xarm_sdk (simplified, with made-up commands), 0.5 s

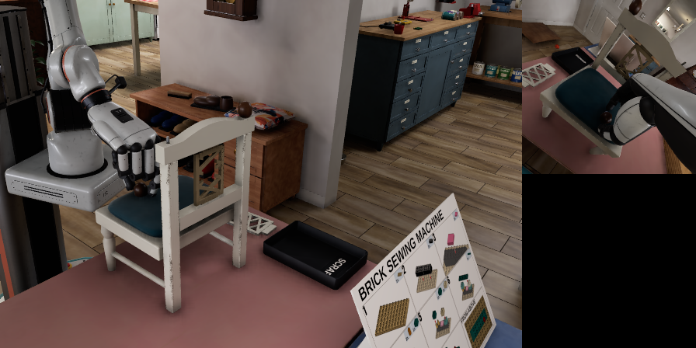R 418 -238 942, 7 -3 -100, 98 -20 8, 24, tips 21 35 176, 22 98 178, 9 62 98, -14 59 87, -30 56 78. Base. Camera 955 -1099 1460, -26 86 -44, 95 31 5
arm.set_servo_cartesian([418.4, -237.8, 941.9, 175.7, 0.8, 78.1])
arm.set_gripper_position(149)
arm.move_thumb(21.0, 34.8, 176.4)
arm.move_index(21.8, 98.2, 178.0)
arm.move_middle(9.2, 62.0, 97.7)
arm.move_ring(-14.4, 58.6, 87.4)
arm.move_little(-30.4, 56.4, 78.5)
base.move(0.0, 0.0, 0.0)

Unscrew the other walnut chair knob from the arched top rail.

arm.set_servo_cartesian([419.0, -239.2, 941.6, 175.7, 0.8, 78.1])
arm.set_gripper_position(156)
arm.move_thumb(21.2, 34.4, 176.5)
arm.move_index(21.8, 98.0, 178.0)
arm.move_middle(9.2, 63.1, 104.3)
arm.move_ring(-14.4, 58.0, 92.6)
arm.move_little(-30.1, 55.8, 84.9)
